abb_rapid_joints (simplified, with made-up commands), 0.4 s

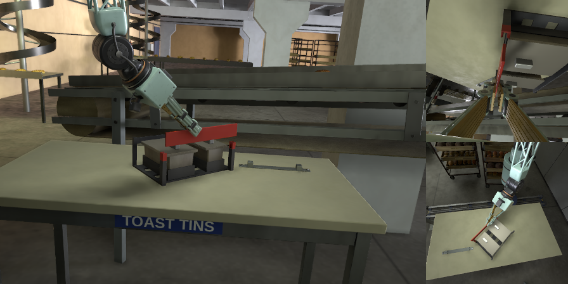R joints 21 40 129 36 -39 -9, 737 -410 168, 48 -58 -66, 78 63 0, 4. Torso joints 225. Base. Camera -323 -491 423, 96 1 -27, 3 -100 6
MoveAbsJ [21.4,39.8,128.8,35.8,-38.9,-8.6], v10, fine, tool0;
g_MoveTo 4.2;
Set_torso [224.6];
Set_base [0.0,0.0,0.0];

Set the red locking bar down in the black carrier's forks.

MoveAbsJ [21.3,40.2,129.6,34.1,-39.4,-7.3], v30, fine, tool0;
g_MoveTo 0.0;
